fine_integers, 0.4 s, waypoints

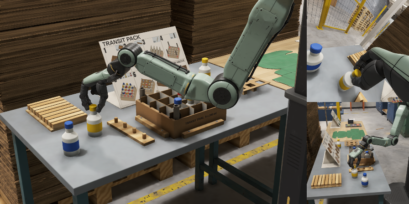R 594 383 116, 12 7 -99, 85 51 14, 21, tips 20 36 148, 31 77 150, 8 76 149, -13 48 76. Base. Camera -815 994 780, 78 -48 -39, -53 -85 -2
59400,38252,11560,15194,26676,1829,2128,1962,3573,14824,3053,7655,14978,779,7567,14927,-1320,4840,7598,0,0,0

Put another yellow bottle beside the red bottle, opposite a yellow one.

59166,37516,13851,15190,26673,1835,594,2056,4889,14435,2956,6946,14776,801,6961,14721,-1319,4945,7124,2,0,3
